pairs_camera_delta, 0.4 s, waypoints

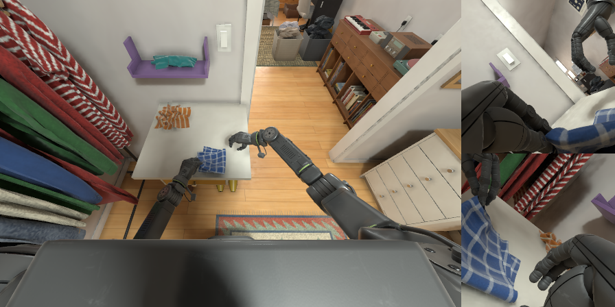R 22 -31 764, -36 40 84, -88 -45 -16, 26, tips 13 20 104, 17 59 105, 4 59 105, -10 59 102, -23 61 92. L -148 48 726, 27 -19 94, -26 93 26, 0, tips 11 -36 105, 20 -43 106, 3 -43 107, -11 -38 102, -23 -40 92. Base. Head 0 57. Camera 1529, 0 -54 -84

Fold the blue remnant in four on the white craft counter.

R: position x=+0 y=+0 z=+0 grip=+1 thumb thumb_x=+0 thumb_y=+0 thumb_z=+0 index index_x=+0 index_y=+0 index_z=+0 middle middle_x=+0 middle_y=+0 middle_z=+0 ring ring_x=+0 ring_y=+0 ring_z=+0 little little_x=+0 little_y=+0 little_z=+0 | L: position x=+22 y=-23 z=-25 rotation rx=+1.4 ry=+0.5 rz=-0.3 grip=+1 thumb thumb_x=+3 thumb_y=-18 thumb_z=-6 index index_x=-3 index_y=+10 index_z=-4 middle middle_x=+1 middle_y=+6 middle_z=-4 ring ring_x=+0 ring_y=+0 ring_z=+0 little little_x=+0 little_y=+0 little_z=+0 | base forward=+0 left=+0 turn_left=+0.0
